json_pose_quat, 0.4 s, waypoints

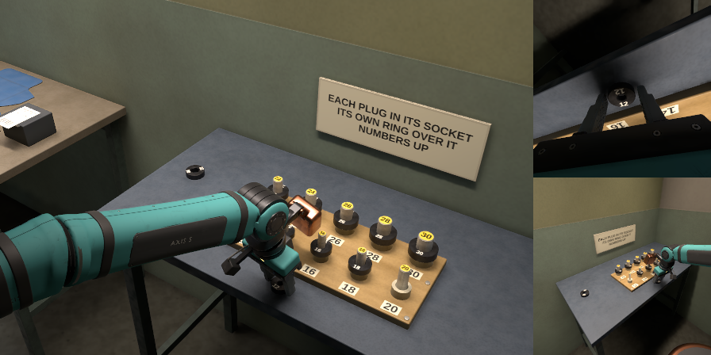R 517 -134 -2, 25 -6 -97, 25 97 0, 48. Camera -194 -516 830, 71 41 -58, 50 -86 0
{"arm": {"position": [0.517, -0.134, -0.002], "rotation": [0.128, 0.126, 0.984, -0.015], "gripper": 0.048}}

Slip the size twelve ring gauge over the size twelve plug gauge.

{"arm": {"rotation": [0.125, 0.126, 0.984, -0.013], "gripper": 0.043}}
